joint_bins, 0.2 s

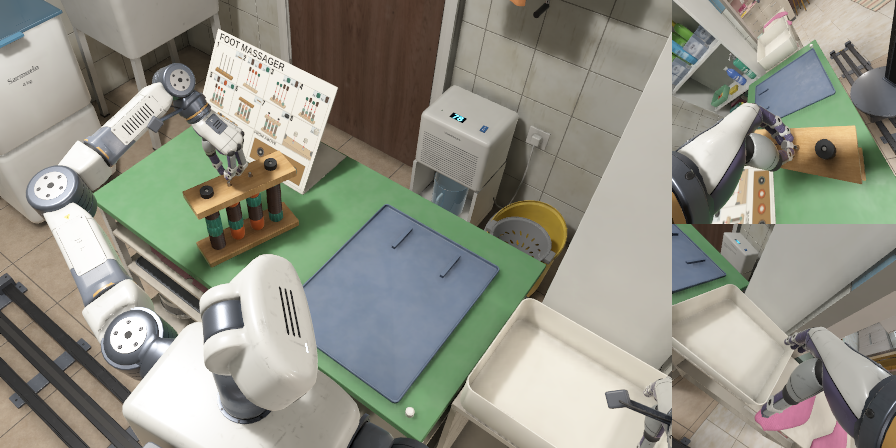R joints -32 69 75 117 86 -97 7, 355 -518 272, 0 0 -100, 100 0 0, 96, tips 15 -12 123, 21 106 124, 4 106 125, -13 107 122, -28 104 102. L joints 105 66 -93 74 129 -93 -74, 525 398 241, 0 0 -100, -5 100 0, 8, tips 15 -35 124, 24 -57 125, 6 -60 125, -10 -43 56, -22 -42 51. Torso joints 672. Base. Camera -203 -269 1186, 57 31 -76, 48 -88 0

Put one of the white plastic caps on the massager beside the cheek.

128 128 128 128 128 128 128 255 128 128 128 128 128 128 128 128 128 128 128 128 128 128 128 128 127 128 127 128 128 127 0 128 128 128 128 128 128 128 128 128 128 128 128 128 128 128 128 128 128 128
